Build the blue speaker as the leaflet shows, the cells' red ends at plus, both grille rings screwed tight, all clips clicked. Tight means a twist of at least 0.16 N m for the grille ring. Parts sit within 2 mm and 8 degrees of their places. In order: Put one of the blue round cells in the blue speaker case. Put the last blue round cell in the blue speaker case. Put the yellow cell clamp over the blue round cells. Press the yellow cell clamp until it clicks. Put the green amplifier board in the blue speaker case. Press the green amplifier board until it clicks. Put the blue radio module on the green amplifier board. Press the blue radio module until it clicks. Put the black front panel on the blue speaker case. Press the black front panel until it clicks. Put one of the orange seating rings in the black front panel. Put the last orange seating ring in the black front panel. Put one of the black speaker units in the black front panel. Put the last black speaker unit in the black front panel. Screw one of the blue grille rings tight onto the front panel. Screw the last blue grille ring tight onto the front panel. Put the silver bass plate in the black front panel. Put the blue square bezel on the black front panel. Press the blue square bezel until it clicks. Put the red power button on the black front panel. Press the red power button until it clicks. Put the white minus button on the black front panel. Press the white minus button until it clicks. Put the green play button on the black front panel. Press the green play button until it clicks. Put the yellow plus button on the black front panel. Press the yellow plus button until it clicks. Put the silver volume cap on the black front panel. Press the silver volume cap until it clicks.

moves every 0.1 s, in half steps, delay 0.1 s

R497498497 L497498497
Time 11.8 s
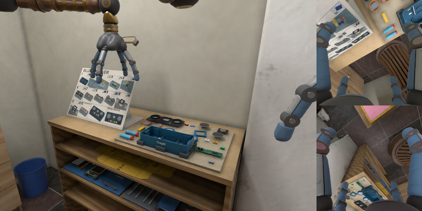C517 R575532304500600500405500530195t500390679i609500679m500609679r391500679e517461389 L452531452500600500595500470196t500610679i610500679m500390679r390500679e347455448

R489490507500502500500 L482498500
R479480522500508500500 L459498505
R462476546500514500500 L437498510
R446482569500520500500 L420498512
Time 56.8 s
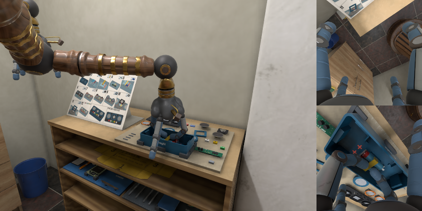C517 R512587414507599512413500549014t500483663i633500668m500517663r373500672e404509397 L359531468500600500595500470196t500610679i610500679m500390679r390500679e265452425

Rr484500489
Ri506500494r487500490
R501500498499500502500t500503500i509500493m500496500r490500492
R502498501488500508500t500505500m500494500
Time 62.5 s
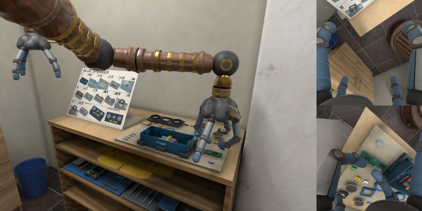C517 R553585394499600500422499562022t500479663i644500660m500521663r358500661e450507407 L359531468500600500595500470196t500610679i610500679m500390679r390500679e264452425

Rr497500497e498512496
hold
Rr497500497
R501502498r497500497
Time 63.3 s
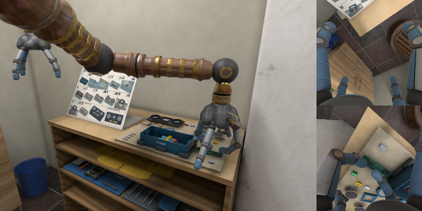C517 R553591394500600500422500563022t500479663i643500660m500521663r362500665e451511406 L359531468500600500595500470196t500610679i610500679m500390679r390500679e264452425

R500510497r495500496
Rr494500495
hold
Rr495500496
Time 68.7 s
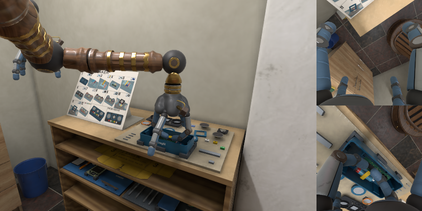C517 R513584403498600497413500549013t500484662i639500661m501517663r360500660e411508400 L359531468500600500595500470196t500610679i610500679m500390679r390500679e265452425

R500532497
R500524497
R501516496
R503508497
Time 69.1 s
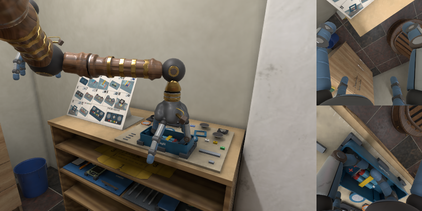C517 R513591403498600497413500550013t500484663i639500661m501517663r360500660e411511399 L359531468500600500595500470196t500610679i610500679m500390679r390500679e265452425

hold
hold
Rt500504497m500494496
R500498497t500501499m500498499
Rt500499500m500501500
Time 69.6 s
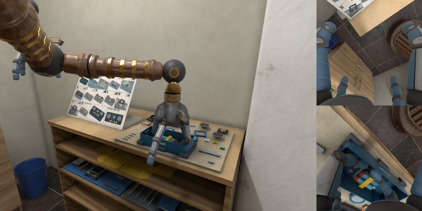C517 R513591403498600497413500550013t500484663i639500661m501517662r360500660e411511399 L359531468500600500595500470196t500610679i610500679m500390679r390500679e265452425

R501496498t500498500m500502500
R503488497t500497500m500503500
R501484496i502500499r498500499e500500500
R500488497i504500498r497500498
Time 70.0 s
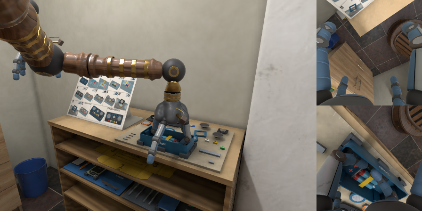C517 R513589403498600497413500550018t500481663i640500661m501519662r360500660e411511399 L359531468500600500595500470196t500610679i610500679m500390679r390500679e265452425

R501496498m499501500r496500498
Ri503500499
Ri502500499r498500499
R500498497502500501500t500497500m500503500
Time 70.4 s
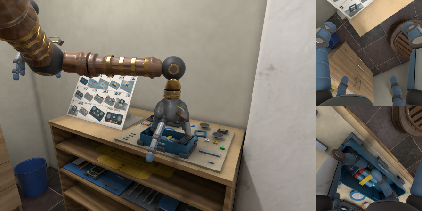C517 R513589403498600497413500550020t500480663i645500658m500520662r355500658e411511399 L359531468500600500595500470196t500610679i610500679m500390679r390500679e265452425

R489496501502498507500t500493500m500507500
R479494506503498513500i501500499
R475496508504498514500
R475500508504498514500m500502501
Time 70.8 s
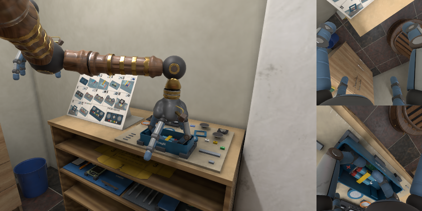C517 R509588404492600498413494549032t500474663i646500658m500526662r354500657e412508401 L359531468500600500595500470196t500610679i610500679m500390679r390500679e265452425

R485508503
R496516499500500503500
R500522497
R503528497
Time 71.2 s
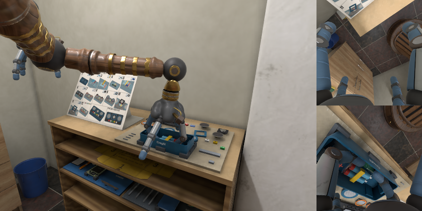C517 R506590405487599500413489548033t500474662i646500657m500526662r354500657e412507401 L359531468500600500595500470196t500610679i610500679m500390679r390500679e265452425

R504538495
R503546497i500500501m500500501e505528491
R501546496t500504500i496500503m500491498r504500504
Rt500509498i493500506m499483494r506500505
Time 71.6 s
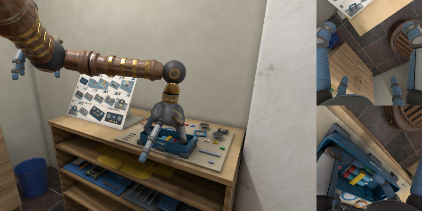C517 R506592405488599500413490548030t500476657i646500657m501526657r354500657e413509400 L359531468500600500595500470196t500610679i610500679m500390679r390500679e265452426

Rt500513494i492500506m499477488r508500506
R501536496t500508497i492500506m499483493r508500506
Rt500504501i494500505m500492498r505499504
R494526498t500497505i499500501m500502504r502498502
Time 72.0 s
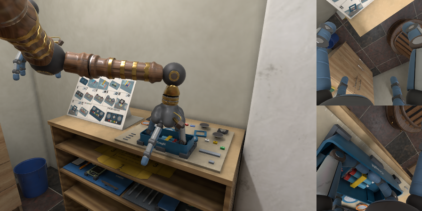C517 R507593405490599501413491548000t500489650i637500664m500507647r358502661e412510400 L359531468500600500595500470196t500610679i610500679m500390679r390500679e265452426

Rt500488510i506500496m500514512r500498500
R494524498t500483512i510500492m500522515r497498498
R494520498t500481513m500525516r497498497
R497512497t500479514m500527515r496499496
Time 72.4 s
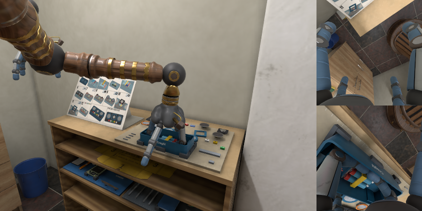C517 R507593405489599500413490548006t500485652i643500660m500511651r356500660e412510400 L359531468500600500595500470196t500610679i610500679m500390679r390500679e265452425

R500500497t500478514i502500498m501529516r499500499
R499492494t500479514m501529516r495500495
R497484497t500479513m501530515r495500496
R497490497m501522510r496500496
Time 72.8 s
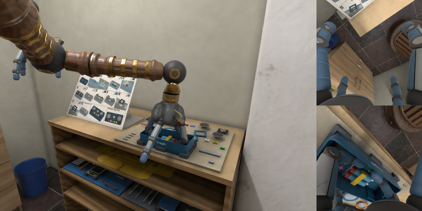C517 R507590405488599500413490548044t500468663i646500658m500532663r357500660e412507401 L360531468500600500595500470196t500610679i610500679m500390679r390500679e265452425

R498500496t500502498i498500502m500491496r499500499
Rt500516490i493500506m500468481r504500503
Rt500524484i492500506m500458471r508500506
Ri492500506m500473480r508500506
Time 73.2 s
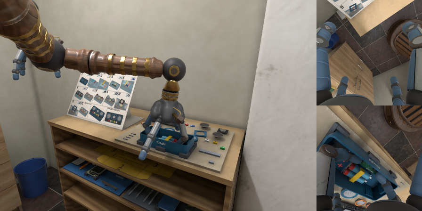C517 R506590405487599500413489548030t500473660i642500661m500522658r357500660e412507401 L359531468500600500595500470196t500610679i610500679m500390679r390500679e265452425

Rt500507495i492500506m500490495r508500506
R498498499t500485510i508500494m500515518r493500494
R490494502501500496500t500490512m500514519r491500493
R481492508500500487500t500496508
